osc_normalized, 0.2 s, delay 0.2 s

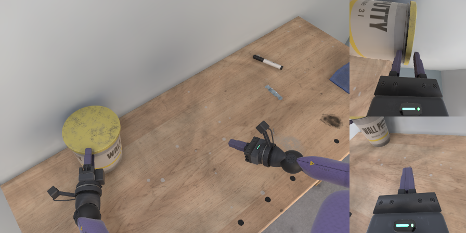R 450 184 144, 41 86 -31, 90 -43 -1, 0. L 341 595 166, 97 26 0, 0 0 100, 26. Camera -73 296 957, 59 8 -80, 13 -99 0

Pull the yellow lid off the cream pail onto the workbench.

[0.000, 0.000, 0.000, 0.000, 0.000, 0.000, 1.00, 0.004, 0.001, -0.003, 0.000, 0.000, 0.000, 1.00]
